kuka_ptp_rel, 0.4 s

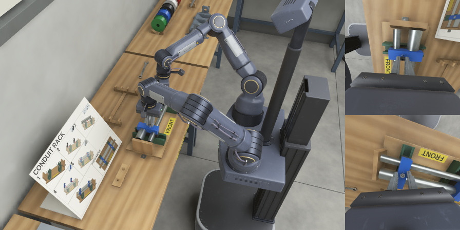R joints 13 44 47 89 129 -76 -149, 497 -111 120, 0 0 -100, -30 96 0, 24. L joints -1 40 25 85 143 -70 126, 509 102 124, 0 0 -100, 100 -6 0, 12. Torso joints 507. Base. Camera 193 1067 1245, 15 -67 -73, -97 -23 1

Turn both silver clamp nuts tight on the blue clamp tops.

R: PTP_REL {A1 0.06, A2 0.05, A3 -0.04, A4 0.04, A5 -0.05, A6 0.09, A7 -0.03}
L: PTP_REL {A1 0.01, A2 0.30, A3 -0.13, A4 0.14, A5 -0.16, A6 0.40, A7 0.14}
L: GRIP(9.1)
